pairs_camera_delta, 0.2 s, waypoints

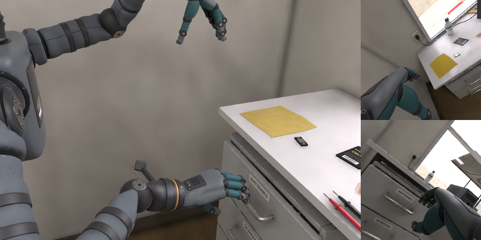R 103 180 700, 58 59 55, 74 -67 -6, 52, tips 15 15 125, 21 81 126, 4 82 126, -12 80 122, -28 82 109. L 55 -211 809, -1 88 47, -94 15 -30, 96, tips 15 12 123, 21 -106 124, 4 -106 125, -13 -107 122, -28 -104 102. Camera 644, 0 -88 -47

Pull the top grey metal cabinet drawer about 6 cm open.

R: position x=+14 y=+5 z=+43 rotation rx=+3.0 ry=+3.7 rz=-7.0 grip=-8 thumb thumb_x=+0 thumb_y=+2 thumb_z=+0 index index_x=+0 index_y=-5 index_z=+0 middle middle_x=+0 middle_y=-5 middle_z=+0 ring ring_x=+0 ring_y=-5 ring_z=+0 little little_x=+0 little_y=-4 little_z=+0 | L: position x=+0 y=+0 z=+0 rotation rx=+0.0 ry=+0.0 rz=+0.0
